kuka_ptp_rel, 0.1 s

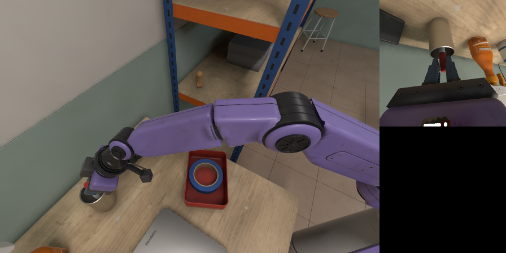R joints -53 -18 62 54 20 28 -29, 265 732 122, 5 61 -79, -100 9 1, 19. Camera 53 523 572, 60 -14 -79, -23 -97 0

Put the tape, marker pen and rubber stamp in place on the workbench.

GRIP(34.1)
